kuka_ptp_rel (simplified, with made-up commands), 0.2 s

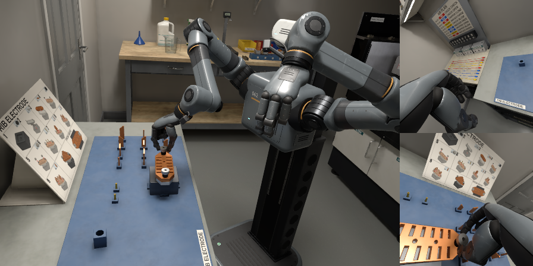R joints 128 40 -112 112 97 -81 137, 544 -37 127, 0 2 -100, 63 -78 -2, 10, tips 16 27 123, 25 61 124, 6 45 63, -14 42 57. L joints 139 106 -100 121 92 -97 64, 473 355 376, -1 1 -100, -88 -47 1, 35, tips 17 -21 124, 26 -72 125, 6 -72 124, -13 -40 67. Torso joints 585. Base. Camera 938 780 650, -49 -74 -45, -85 51 9

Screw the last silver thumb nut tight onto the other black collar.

R: PTP_REL {A1 -0.55, A2 -5.65, A3 0.65, A4 -8.99, A5 10.52, A6 -7.28, A7 10.67}
R: GRIP(0.0)
L: PTP_REL {A1 0.13, A2 -0.06, A3 0.11, A4 -0.06, A5 0.10, A6 -0.18, A7 0.00}
L: GRIP(34.8)
SET_torso({t1 -1.0})
